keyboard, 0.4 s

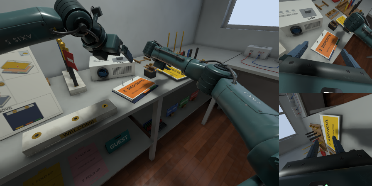R 186 245 671, 64 53 55, -42 85 -33, 45. L -90 139 457, 27 65 72, 94 -1 -34, 110. Base. Head -20 34. Camera 350, 0 56 83, 100 0 0

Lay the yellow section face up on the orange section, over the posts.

R> d5 f25 w6
